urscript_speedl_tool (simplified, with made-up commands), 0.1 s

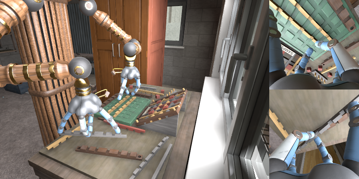R -201 431 574, 0 100 -1, -1 -1 -100, 5, tips 0 -12 178, 126 0 172, -1 13 178, -125 0 172. L -32 421 979, -1 100 -4, -89 1 45, 16, tips 0 18 179, 137 0 165, 0 -18 178, -145 0 159. Base. Camera 531, 0 38 93, 100 1 0

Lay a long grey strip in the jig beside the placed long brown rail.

right: speedl(in_tool([0.051, -0.240, 0.004, -0.05, 0.02, -0.76]), a=5)
right: rq_move(255)
right: set_thumb([0.000, 0.000, 0.000])
right: set_index([-0.016, 0.000, 0.003])
right: set_middle([0.000, 0.000, 0.000])
right: set_ring([0.000, 0.000, 0.000])
left: speedl(in_tool([-0.176, -0.167, -0.014, 0.00, 0.00, 0.00]), a=5)
left: rq_move(234)
left: set_thumb([0.000, 0.000, 0.000])
left: set_index([0.020, 0.000, -0.017])
left: set_middle([0.000, 0.000, 0.000])
left: set_ring([0.000, 0.000, 0.000])
set_base([0.000, 0.000, 0.00])
